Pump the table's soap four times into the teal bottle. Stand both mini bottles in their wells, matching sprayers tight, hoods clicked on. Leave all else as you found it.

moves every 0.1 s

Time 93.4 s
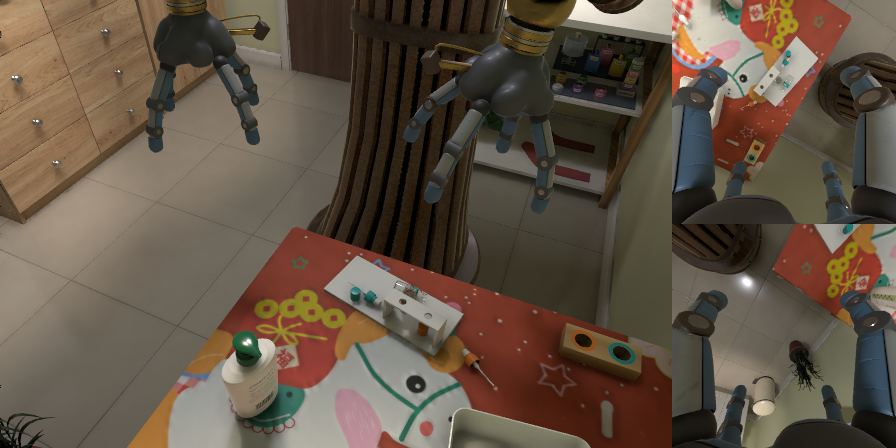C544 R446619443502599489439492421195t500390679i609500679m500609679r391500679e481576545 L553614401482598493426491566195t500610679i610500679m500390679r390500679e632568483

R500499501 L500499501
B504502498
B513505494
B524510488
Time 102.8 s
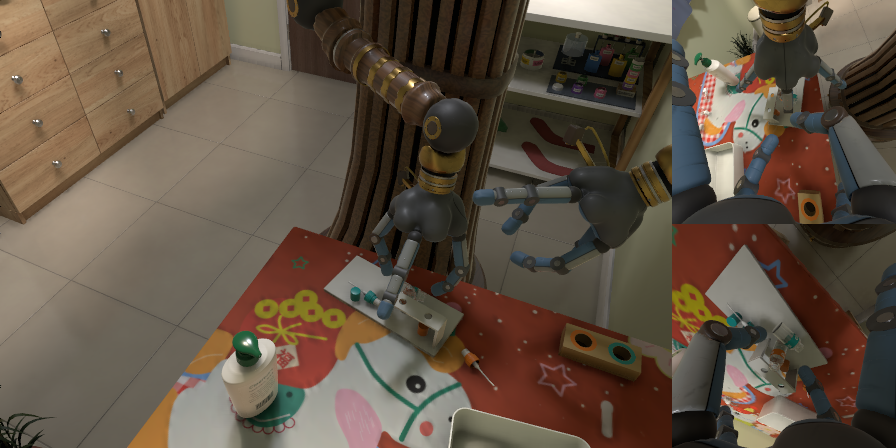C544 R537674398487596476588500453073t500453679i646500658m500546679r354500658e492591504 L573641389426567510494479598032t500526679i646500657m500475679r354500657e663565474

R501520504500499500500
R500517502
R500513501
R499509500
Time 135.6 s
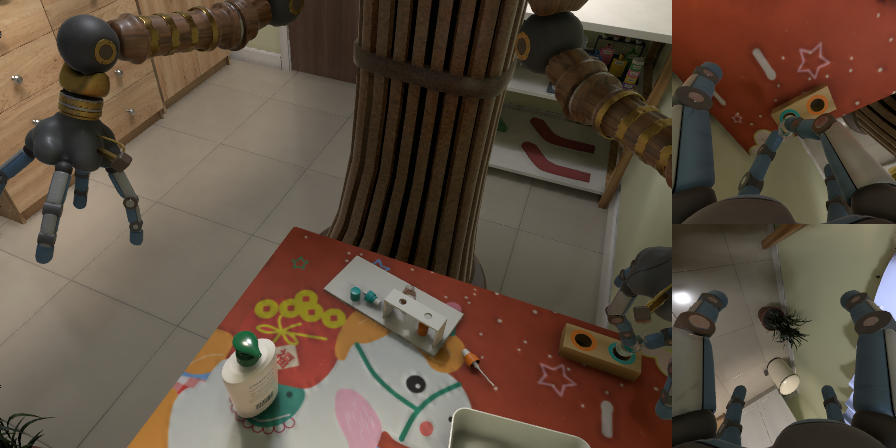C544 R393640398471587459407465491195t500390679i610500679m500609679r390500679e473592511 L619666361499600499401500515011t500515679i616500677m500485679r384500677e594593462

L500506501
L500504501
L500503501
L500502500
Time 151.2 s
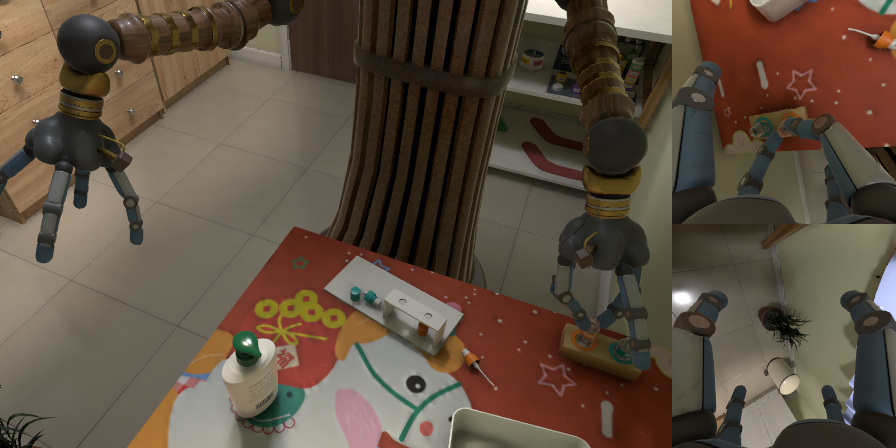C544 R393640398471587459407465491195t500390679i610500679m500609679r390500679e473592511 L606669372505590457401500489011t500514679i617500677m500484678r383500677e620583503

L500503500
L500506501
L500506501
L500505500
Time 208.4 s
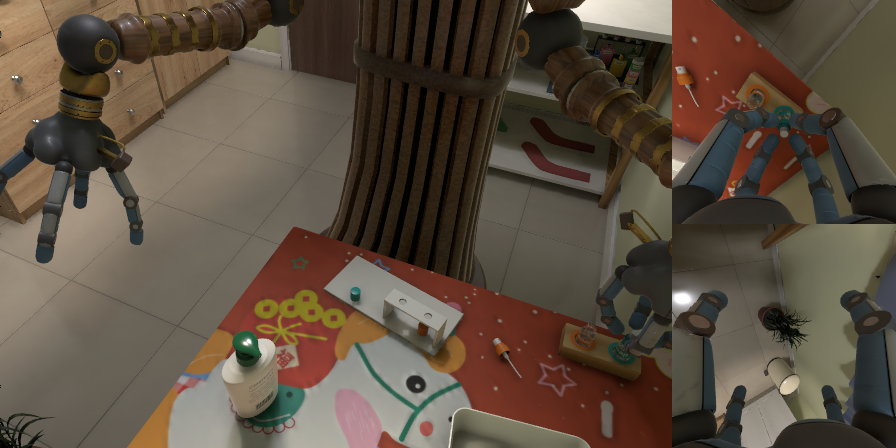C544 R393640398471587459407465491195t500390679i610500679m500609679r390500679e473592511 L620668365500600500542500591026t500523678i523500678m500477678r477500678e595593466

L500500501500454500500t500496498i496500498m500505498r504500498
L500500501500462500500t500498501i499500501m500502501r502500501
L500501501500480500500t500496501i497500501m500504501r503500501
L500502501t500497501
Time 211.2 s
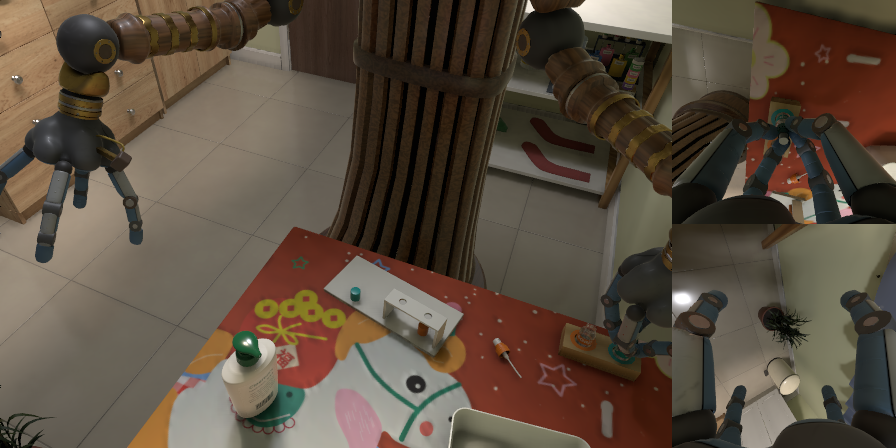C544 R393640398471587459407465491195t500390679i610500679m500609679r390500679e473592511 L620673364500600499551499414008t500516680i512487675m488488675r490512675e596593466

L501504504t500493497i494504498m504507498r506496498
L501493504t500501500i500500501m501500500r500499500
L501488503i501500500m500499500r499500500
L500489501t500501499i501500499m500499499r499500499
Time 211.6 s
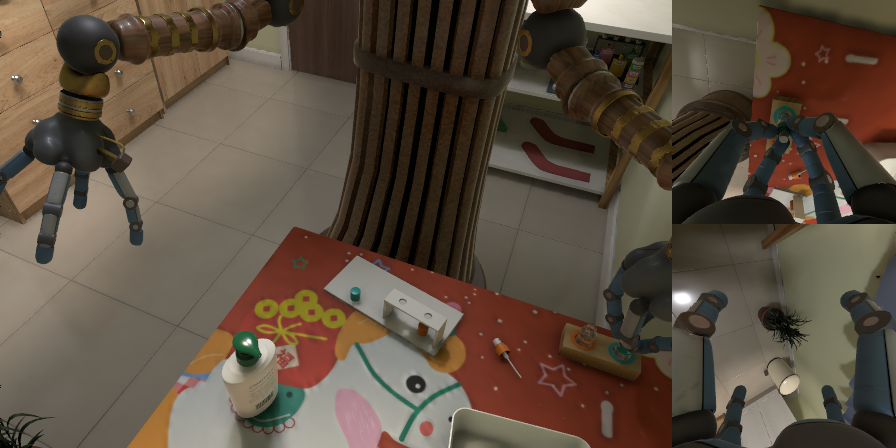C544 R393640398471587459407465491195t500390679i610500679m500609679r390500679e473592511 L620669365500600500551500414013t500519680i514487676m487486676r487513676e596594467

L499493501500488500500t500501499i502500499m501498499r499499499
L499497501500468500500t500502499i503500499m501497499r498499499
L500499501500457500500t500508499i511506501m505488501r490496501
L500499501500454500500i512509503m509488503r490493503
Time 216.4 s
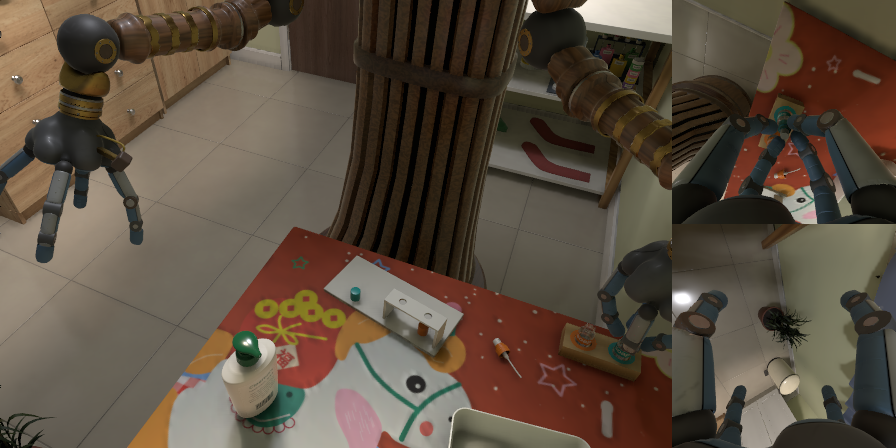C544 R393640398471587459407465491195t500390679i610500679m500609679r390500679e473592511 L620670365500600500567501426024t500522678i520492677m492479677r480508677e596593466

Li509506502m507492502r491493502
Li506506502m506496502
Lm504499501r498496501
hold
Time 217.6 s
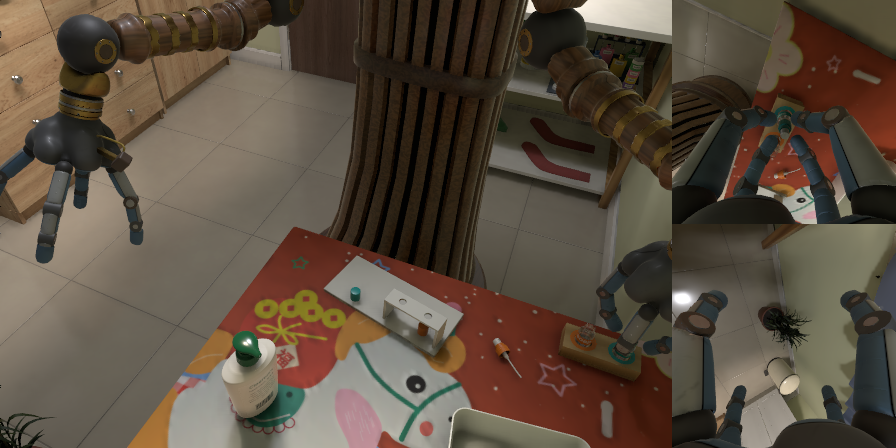C544 R393640398471587459407465491195t500390679i610500679m500609679r390500679e473592511 L620670365500600500567501426035t500527679i528500679m500472679r472500679e596593466

hold
L500488501t500503500i503500500m500497500r497500500
L499477501499498500500t500507500i507500500m500493500r493500500
L495475501498488499500
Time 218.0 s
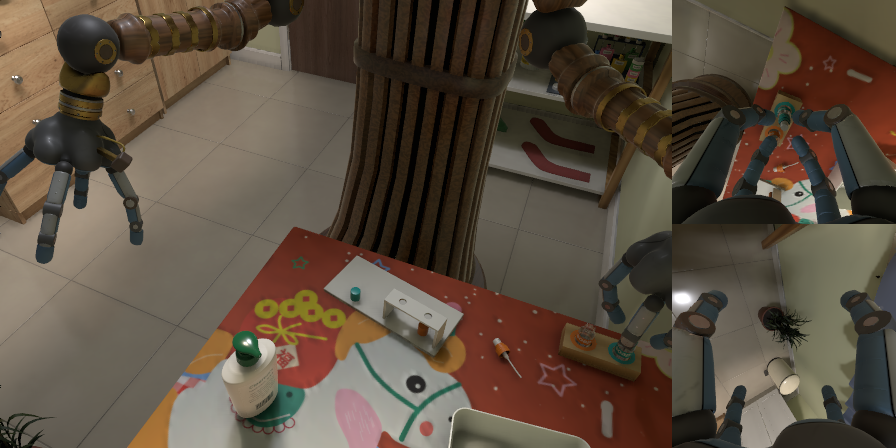C544 R393640398471587459407465491195t500390679i610500679m500609679r390500679e473592511 L620663365500600499570500429044t500532679i531500679m500469678r469500679e597593467

L489478503498477499500
L479485505498470500500
L470492506497468500500
L465496506497467501500
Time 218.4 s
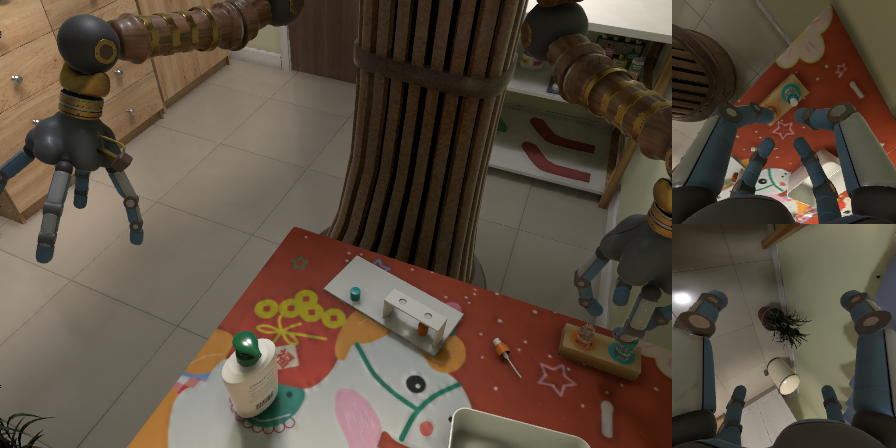C544 R393640398471587459407465491195t500390679i610500679m500609679r390500679e473592511 L609658367502600495594496467049t500534679i534500679m500466679r466500679e599593473

L464499507497467501500
L464500507496466502500
L464499506496465502500
L464500507496465503500
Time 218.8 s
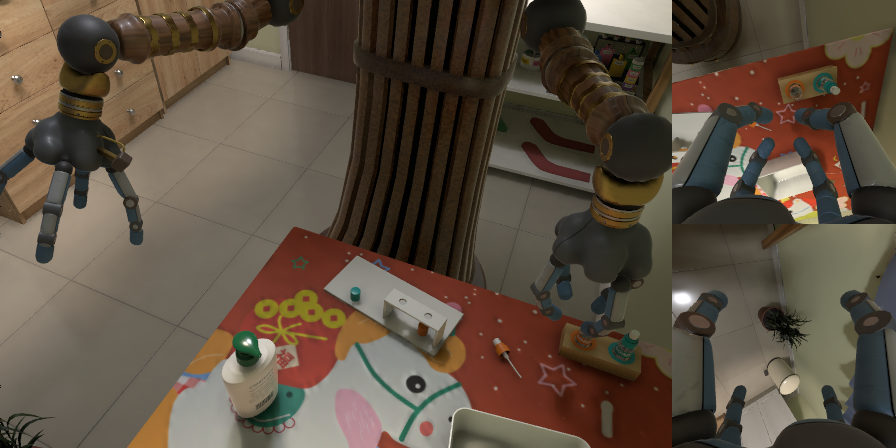C544 R393640398471587459407465491195t500390679i610500679m500609679r390500679e473592511 L593658369504600491598498520049t500534679i534500679m500466679r466500679e600592479

L462500507496465503500
L464503507496465503500
L468507506495466504500
L473512505495468504500
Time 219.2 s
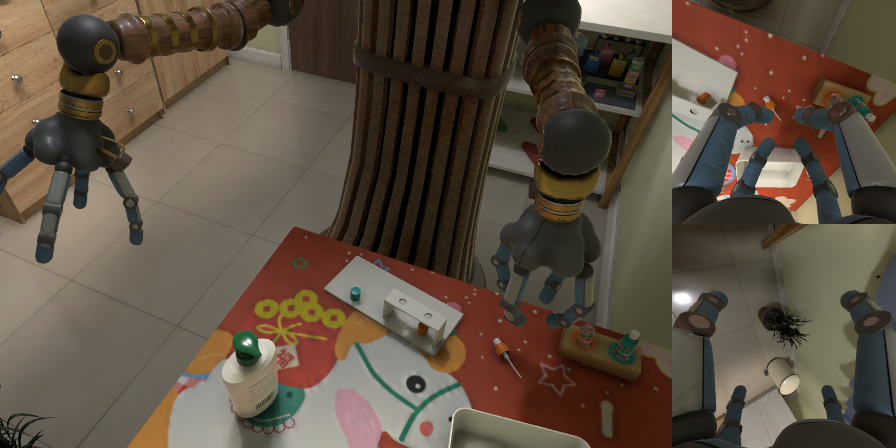C544 R393640398471587459407465491195t500390679i610500679m500609679r390500679e473592511 L578660372505599486574505567049t500534679i534500679m500466679r466500679e599592483

L478517505496472504500
L484518504497477504500
L491516502497481503500
L495514501498486502500
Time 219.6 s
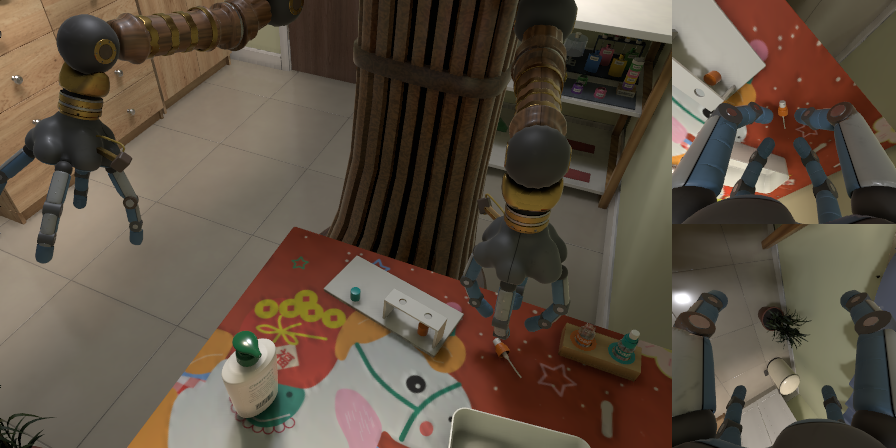C544 R393640398471587459407465491195t500390679i610500679m500609679r390500679e473592511 L572668373506598484547511587049t500534679i534500679m500466679r466500679e598592484

L498512500
L500508500499499501500
hold
L501501501500500500500
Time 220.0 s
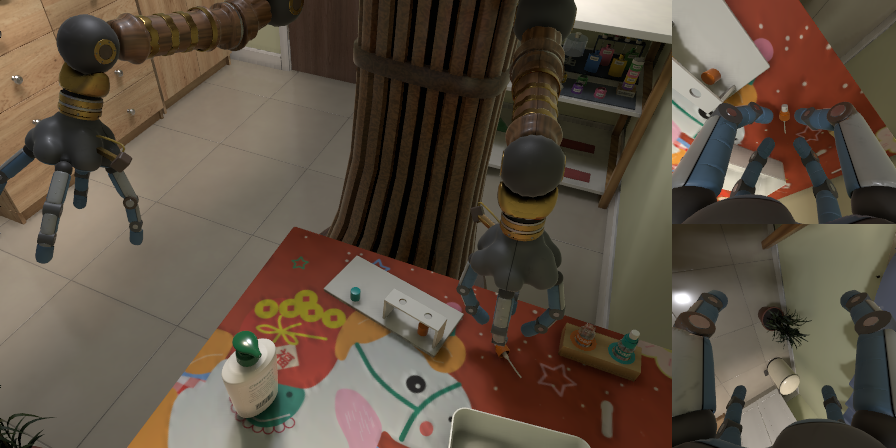C544 R393640398471587459407465491195t500390679i610500679m500609679r390500679e473592511 L571671373506598483545513589049t500534679i534500679m500466679r466500679e598592484

hold
hold
L500499501
hold
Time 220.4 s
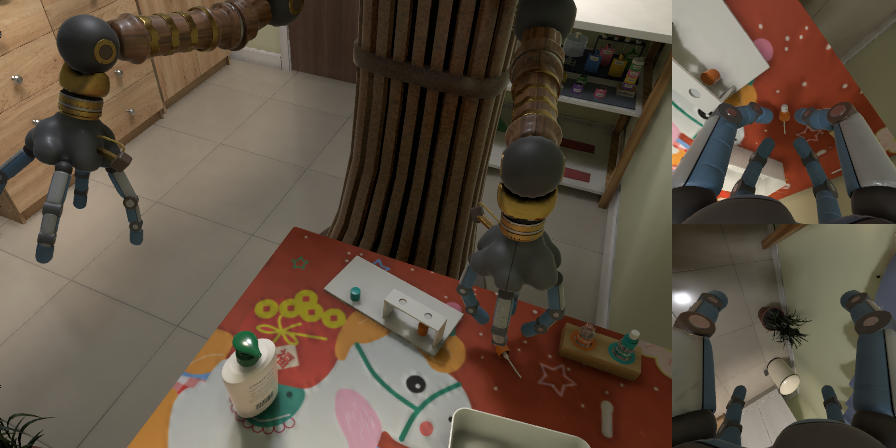C544 R393640398471587459407465491195t500390679i610500679m500609679r390500679e473592511 L571671373506598483545512589049t500534679i534500679m500466679r466500679e598592484

hold
L501510500
L502520499500501501500
L502524498
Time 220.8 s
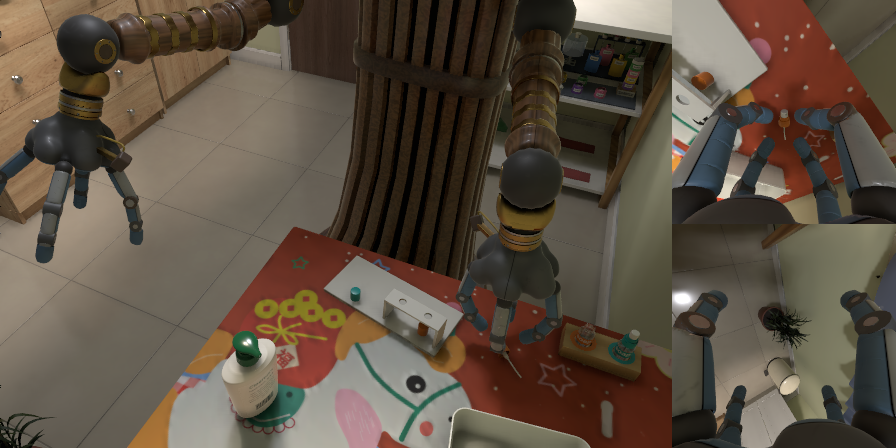C544 R393640398471587459407465491195t500390679i610500679m500609679r390500679e473592511 L572677372505598484545512588049t500534679i534500679m500466679r466500679e597592483

L501523499
L501518500
L501512500
hold
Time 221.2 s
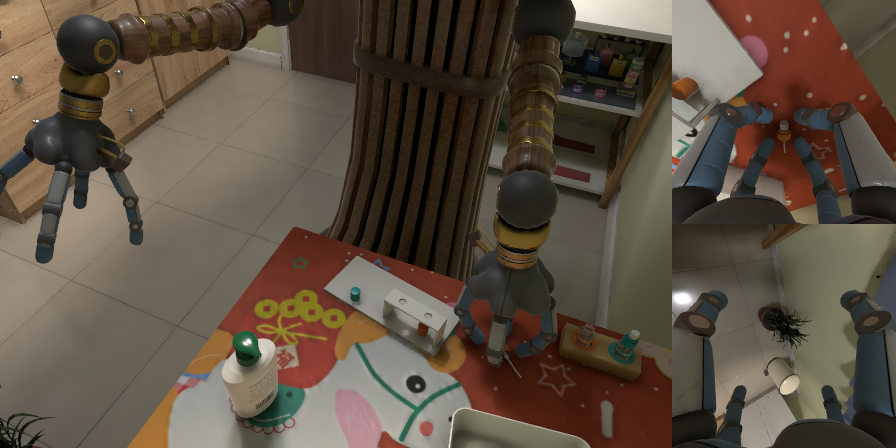C544 R393640398471587459407465491195t500390679i610500679m500609679r390500679e473592511 L572684372505598484545512588049t500534679i534500679m500466679r466500679e597592481

L500501501
Lt500495500i495500500m500504500r505500500
hold
Lm500504500
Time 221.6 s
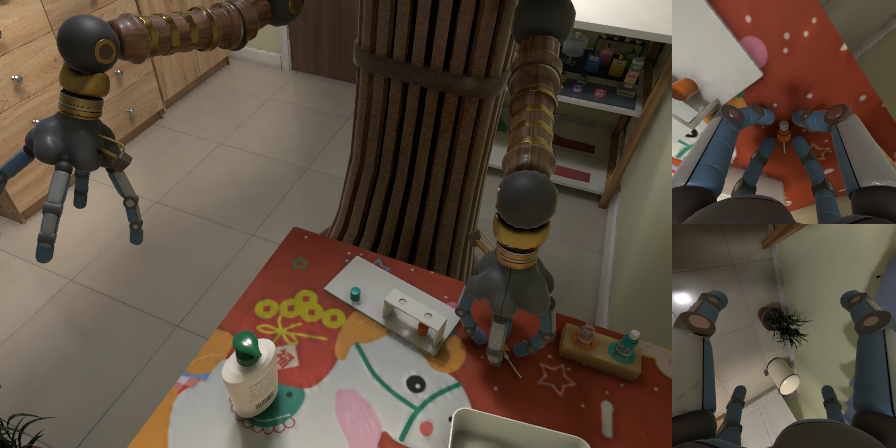C544 R393640398471587459407465491195t500390679i610500679m500609679r390500679e473592511 L572684372505598484545512588041t500529679i531500679m500469679r469500679e597592481

Lt500496500i495500500m500505500r505500500
Lt500496500i495500500r505500500
Lt500496500i495500500m500505500r505500500
Lt500496500i495500500m500505500r505500500
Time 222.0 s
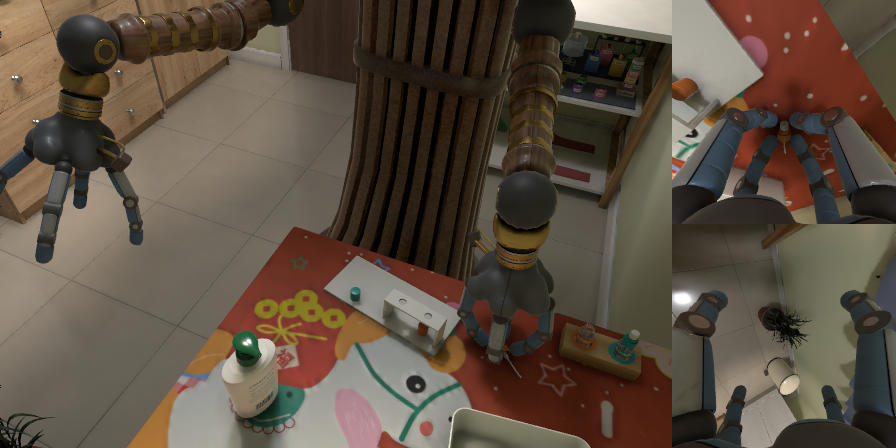C544 R393640398471587459407465491195t500390679i610500679m500609679r390500679e473592511 L572685372505598483545512588033t500525678i526500679m500473679r474500679e597592481

Lt500496500i495500500m500505500r505500500
Lt500496501i495500500m500505500r505500500
Lt500496501i495500500m501500500r500499500
Lt500495500i495500500m500499499
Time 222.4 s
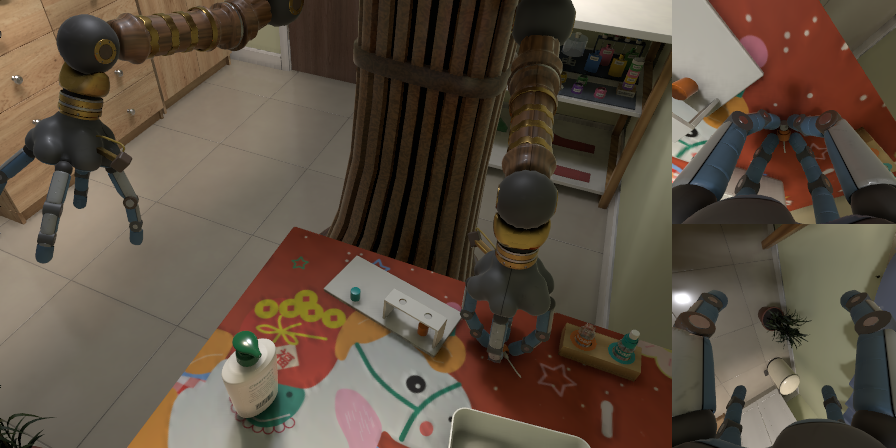C544 R393640398471587459407465491195t500390679i610500679m500609679r390500679e473592511 L572684372505598483545513588025t500520680i520499679m500475680r476501680e597592481

Lt500500499i495500500
Lt500497498i497501498m500506498r506500498
Lt500495497i493501495m500512496r511500495
Lt500493497i492501495m500512496r513500495
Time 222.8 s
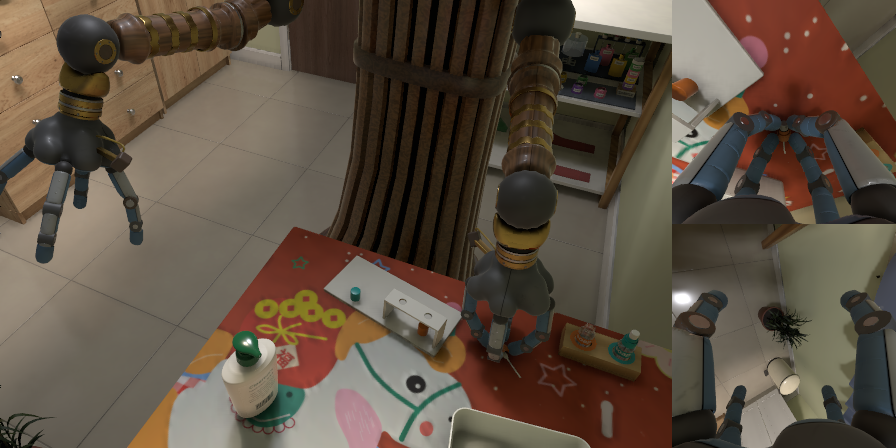C544 R393640398471587459407465491195t500390679i610500679m500609679r390500679e473592511 L572685372505598483545513588022t500519679i519499678m501477679r478501679e597592481

Lm499510496r511500495
L500496501i492501496
L500489501t500494497
L501484500i491502495
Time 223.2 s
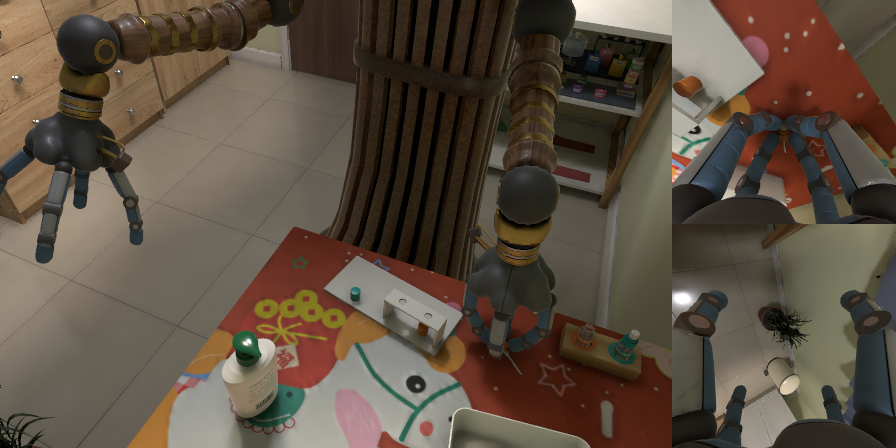C544 R393640398471587459407465491195t500390679i610500679m500609679r390500679e473592511 L572682372505598483545513588021t500519679i518499678m501478679r479501679e597592482

L501482500
L500486501m498509495r510498495
Lt500493497
Lm498510495
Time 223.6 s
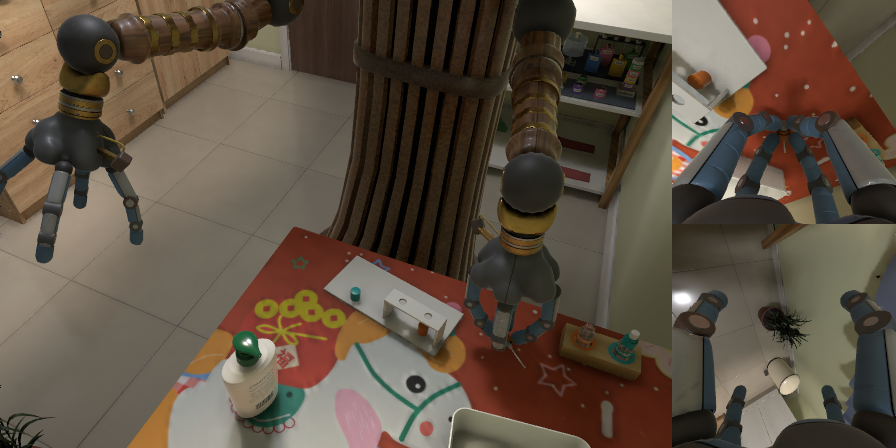C544 R393640398471587459407465491195t500390679i610500679m500609679r390500679e473592511 L572677372505598483545513588021t500519679i518499678m501478678r478501679e597592482

hold
hold
L502490501499498501500
L503481501497495503500
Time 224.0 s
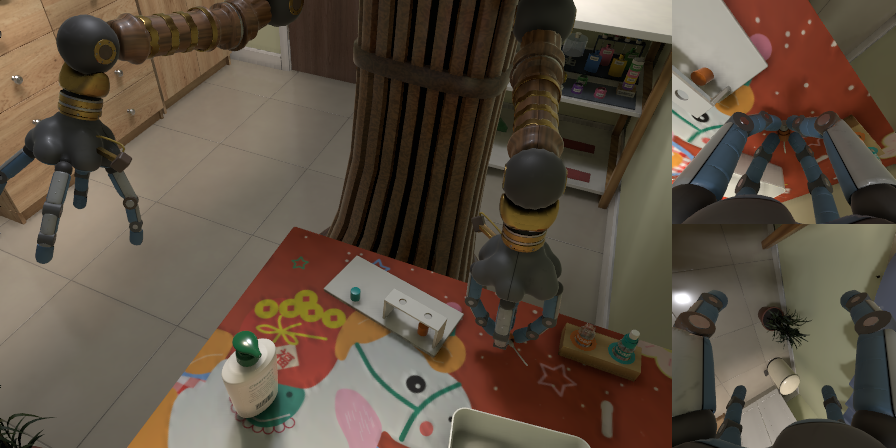C544 R393640398471587459407465491195t500390679i610500679m500609679r390500679e473592511 L572674371504598482543514589021t500519679i518499678m501478678r478501679e597592483

L505481502495490507500t500493496i491503495
L507484502492484510500
L511487503491480513500
L514487503490478516500
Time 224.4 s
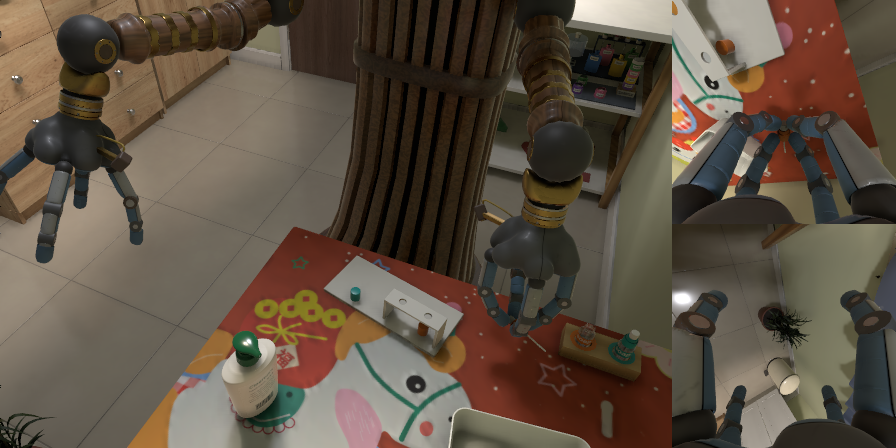C544 R393640398471587459407465491195t500390679i610500679m500609679r390500679e473592511 L576667372494595471515530594021t500518679i518499678m501478678r478501679e600590492

L516488502490478518500
L518488503491478519500e507490529
L519489503492478520500i491504496r511498495e513489526
L518489503493479521500e515489524
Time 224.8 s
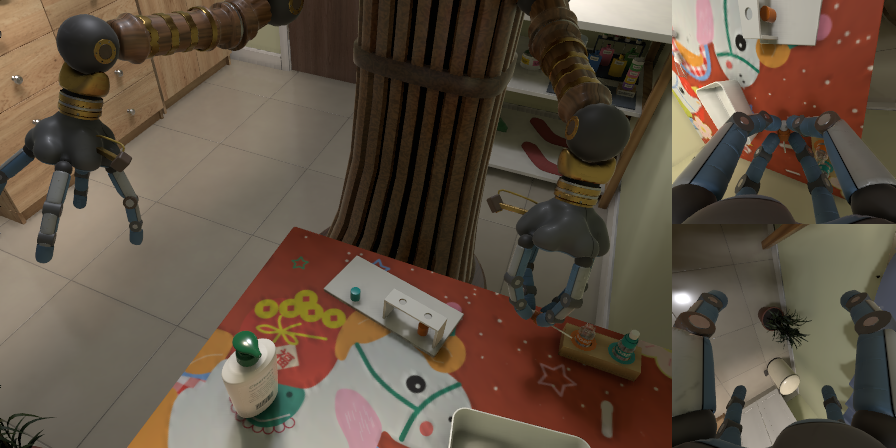C544 R393640398471587459407465491195t500390679i610500679m500609679r390500679e473592511 L583662372480587455473539588021t500519679i518500678m501478678r479501679e603586505

L519489503493480522500e515489522
L519489503494481523500e513490520
L519489503496481524500e513490517
L518489503497482524500e510491514
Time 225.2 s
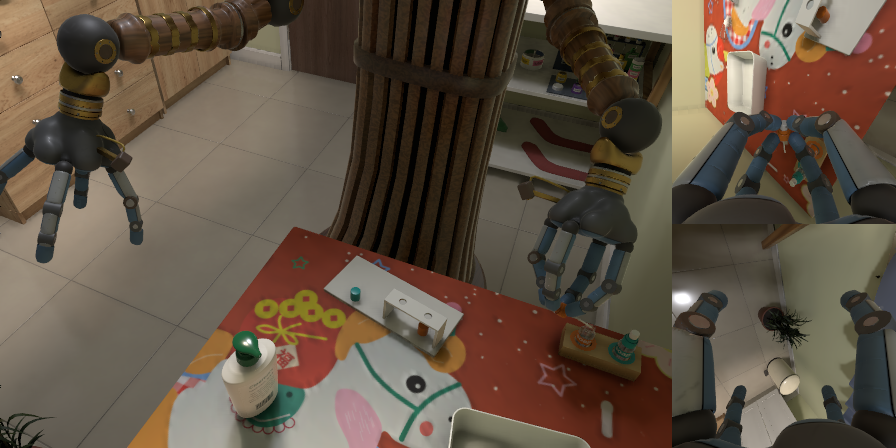C544 R393640398471587459407465491195t500390679i610500679m500609679r390500679e473592511 L590657372466574442436527572021t500519679i518500679m501478678r479501679e609581514

L518490502497484525500e507493511
L518490502497485526500e509494509
L518490503498486527500e506495506
L518490503500487528500
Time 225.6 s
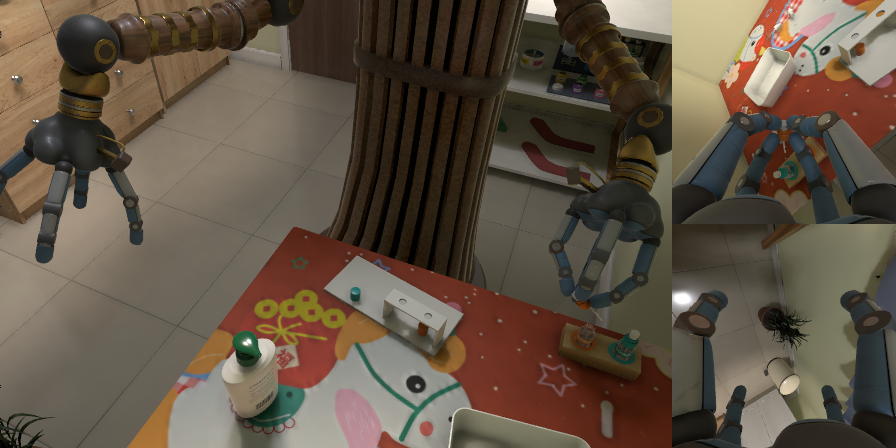C544 R393640398471587459407465491195t500390679i610500679m500609679r390500679e473592511 L598652373455557431416498554021t500519679i518500679m501478678r479501679e612578518

L518489502500488528500e500500499
L517489502500489528500i491504495m497509495e500502497
L515492502501491528500
L513495502502493527500
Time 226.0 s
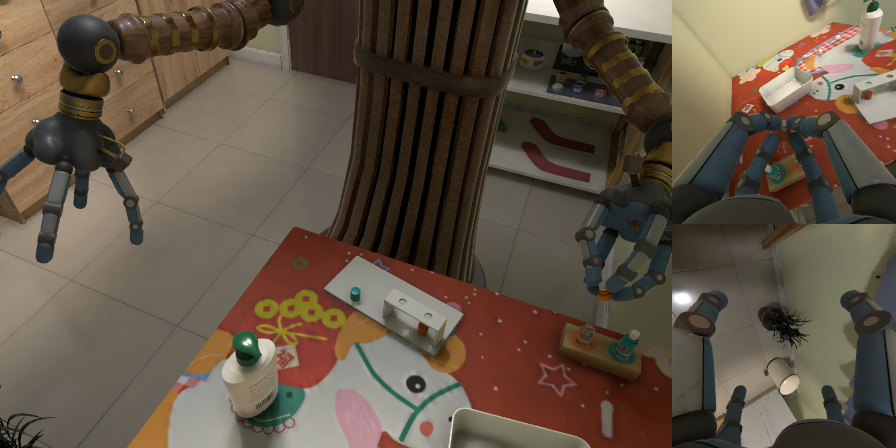C544 R393640398471587459407465491195t500390679i610500679m500609679r390500679e473592511 L605647373446537424417460539021t500519679i518500678m501478678r479501679e611579517

L510498502502495524500
L507502501501496520500
L504506501501497516500e490509484
L503509501502498513500e491509484
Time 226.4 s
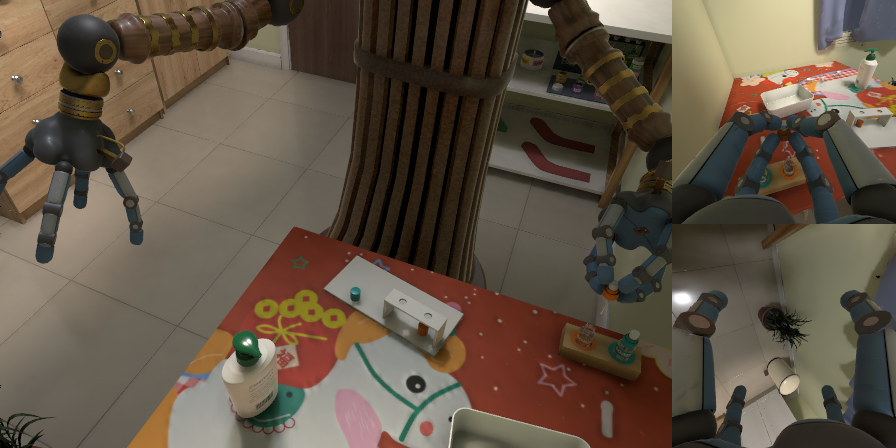C544 R393640398471587459407465491195t500390679i610500679m500609679r390500679e473592511 L608648373442522422430436533021t500519679i518500678m500478678r479501679e607583511

L502510501501499507500
L500510501500500502500
L500506501
hold
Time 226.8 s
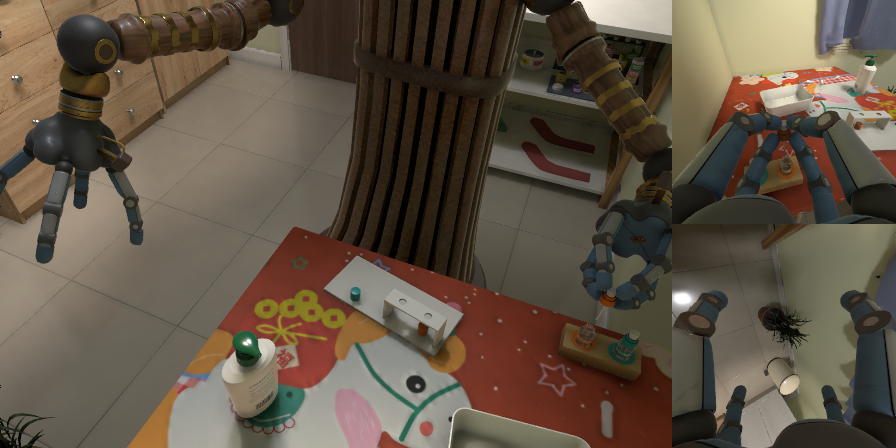C544 R393640398471587459407465491195t500390679i610500679m500609679r390500679e473592511 L608652373441520422433433533021t500519679i518500678m500478678r479501679e606585507

hold
hold
Li492505495m496509496r511499494
hold
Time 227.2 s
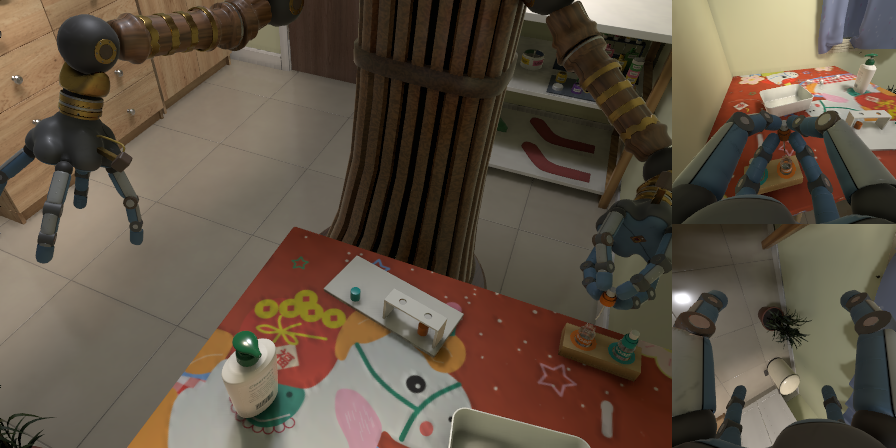C544 R393640398471587459407465491195t500390679i610500679m500609679r390500679e473592511 L608652373441521422433433533021t500519679i518500678m500478678r479502679e606585507

hold
L500503502
L499506502499500501500
L499506502
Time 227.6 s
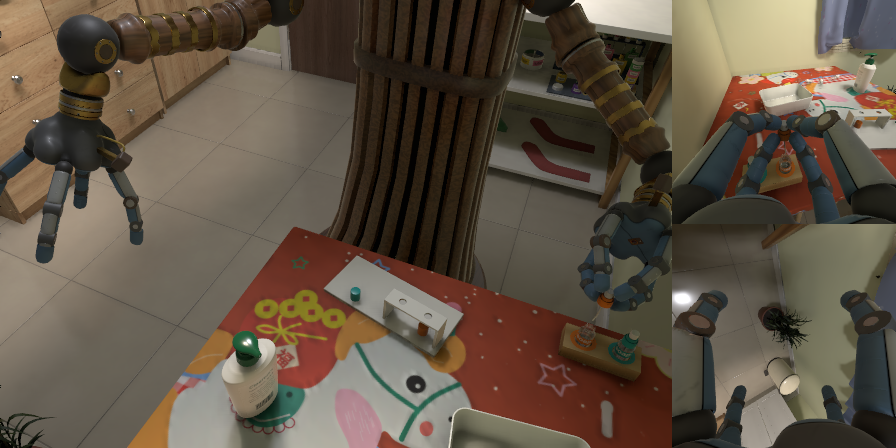C544 R393640398471587459407465491195t500390679i610500679m500609679r390500679e473592511 L608654374441519422434433533021t500519679i518500678m500478678r479502679e605585506

L500506501499500501500
L501507500
L500508501
L500509501
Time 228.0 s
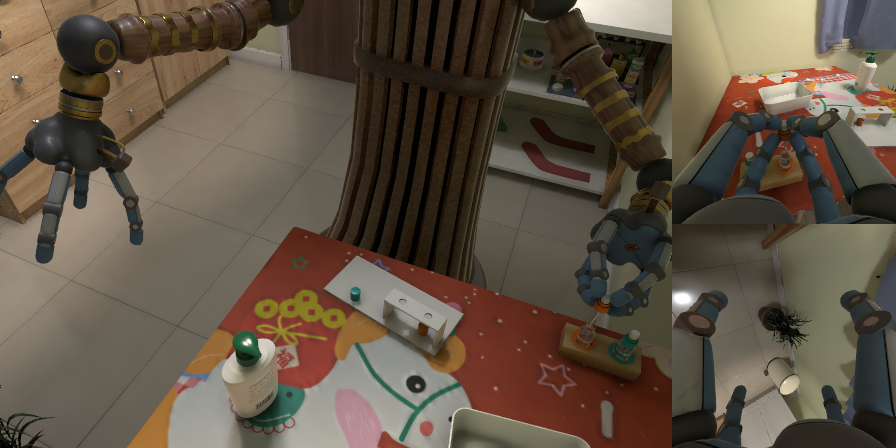C544 R393640398471587459407465491195t500390679i610500679m500609679r390500679e473592511 L608657374441518421434433534021t500519679i518500678m500478678r479502679e605586503

L500510501
L500512501
L500514501
L500515501
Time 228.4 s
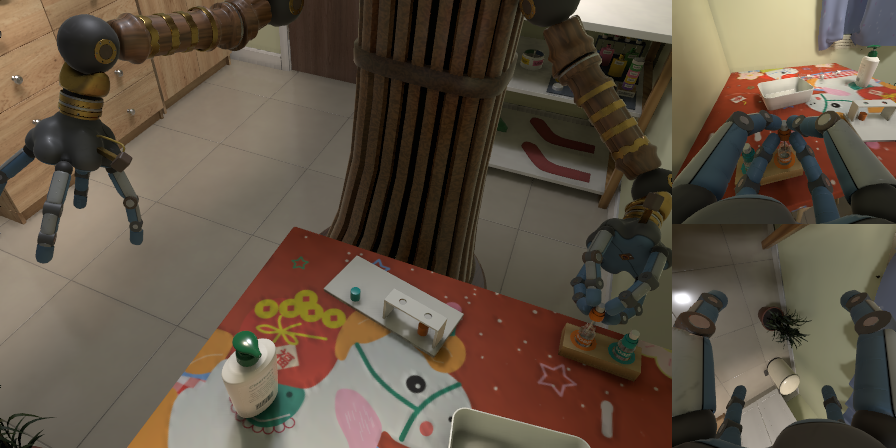C544 R393640398471587459407465491195t500390679i610500679m500609679r390500679e473592511 L608663374441518421434433534021t500519679i518500678m500478678r479502679e604588499

L500514501
L500512501
L500510501
L500507500
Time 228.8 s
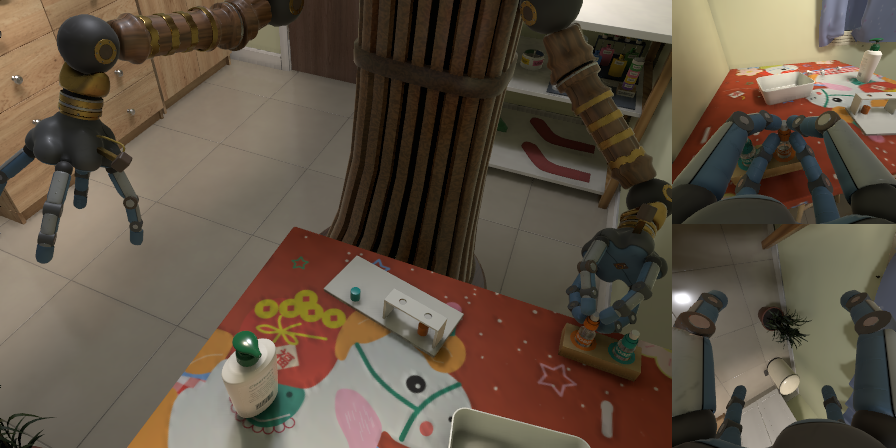C544 R393640398471587459407465491195t500390679i610500679m500609679r390500679e473592511 L608669374441518421434433534021t500519679i518500678m500478678r479502679e603589495

L501505501
L501504501
L500502501
Li491505496m498509496r511497495
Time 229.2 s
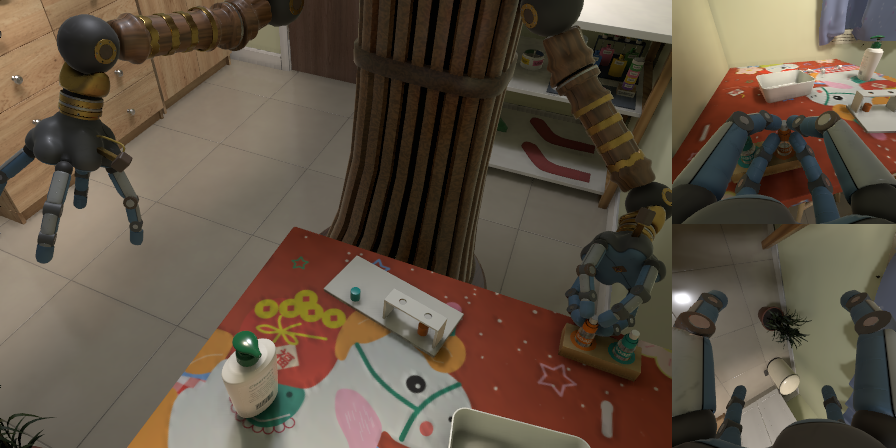C544 R393640398471587459407465491195t500390679i610500679m500609679r390500679e473592511 L608670374441519421434433534021t500519679i518500678m500478678r479502679e603590493

L500500501
hold
hold
Lt500496498i495502498m499504498r505499497
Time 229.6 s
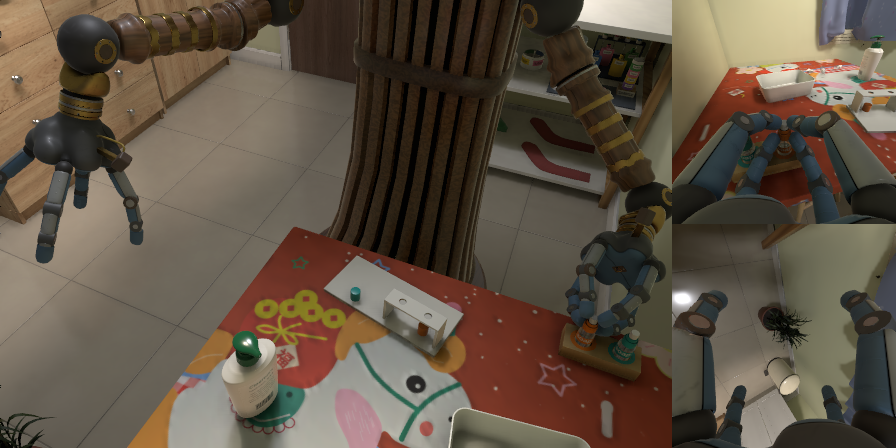C544 R393640398471587459407465491195t500390679i610500679m500609679r390500679e473592511 L608670374441519421434433534021t500519679i519501678m500479678r479502679e603590493

Lt500499500i500500499m499500500r500500499
Lt500501500i501500500m500499500r499500500
Lt500501500i502500500m500498500r499500500
Lt500502499i502500500m500498500r498500500
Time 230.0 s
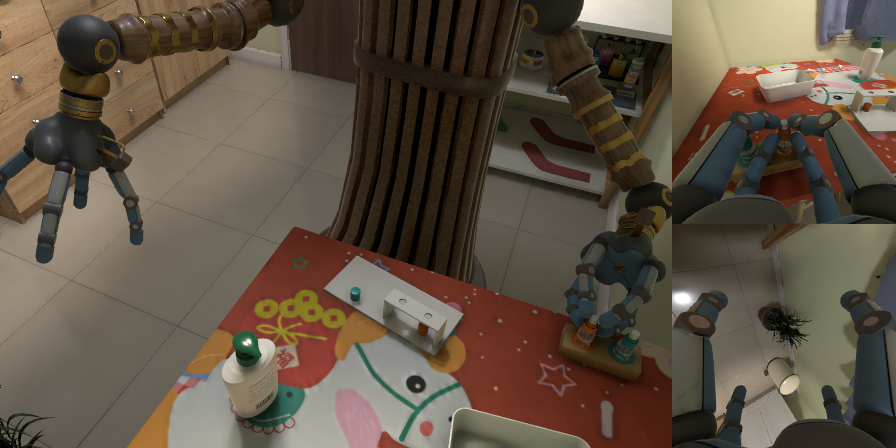C544 R393640398471587459407465491195t500390679i610500679m500609679r390500679e473592511 L608670374441519421434433534024t500521679i520500679m501477678r477503679e603590493

Lt500503500i503501500m499497500r497499500
Lt500509499i509500500m499491500r492499500
Lt500514500i514500500m500486500r487498500
Lt500512500i513500501
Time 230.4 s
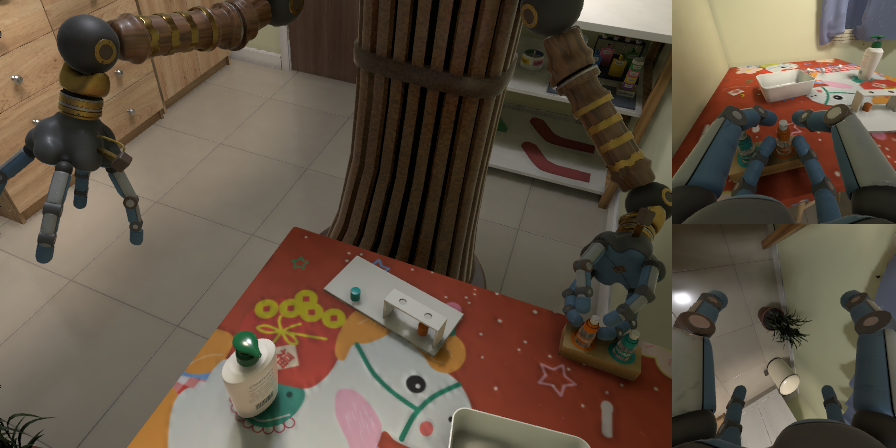C544 R393640398471587459407465491195t500390679i610500679m500609679r390500679e473592511 L608670374441519421434433534046t500532679i530500678m500467678r468501679e603590493

Li509500500m500494501
Li504500500r497499500
hold
L500497501502500500500
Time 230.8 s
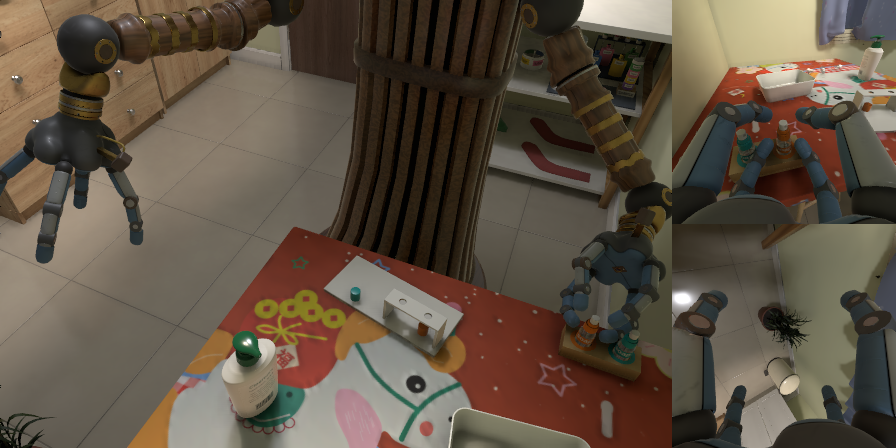C544 R393640398471587459407465491195t500390679i610500679m500609679r390500679e473592511 L608670374441519421434433533054t500536679i536500679m500463679r463500679e603590493

L500492500507499500500
L499490500514498500500
L499492501521496501500e517487530
L499494500523494501500e522486527
